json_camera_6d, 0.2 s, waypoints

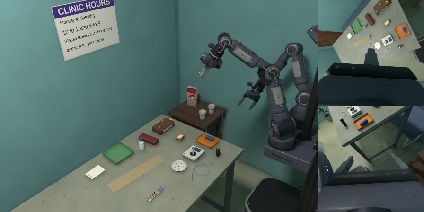R 643 -2 1988, -61 80 1, -37 -30 88, 110. L 246 -178 1494, -42 73 54, 90 26 35, 0. Base. Camera 1994, -7 -86 -50
{"right": {"position": [0.643, -0.002, 1.988], "rotation": [-0.703, -0.527, -0.477, -0.373, -0.298, 0.879], "gripper": 0.110}, "left": {"position": [0.246, -0.178, 1.494], "rotation": [-0.109, -0.635, 0.765, 0.901, 0.262, 0.346], "gripper": 0.000}, "base": [0.000, 0.000, 0.000]}

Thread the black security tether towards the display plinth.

{"right": {"position": [0.643, -0.001, 1.987], "rotation": [-0.703, -0.527, -0.478, -0.373, -0.299, 0.879], "gripper": 0.110}, "left": {"position": [0.246, -0.178, 1.494], "rotation": [-0.109, -0.635, 0.765, 0.901, 0.262, 0.346], "gripper": 0.000}, "base": [0.004, -0.004, 0.004]}
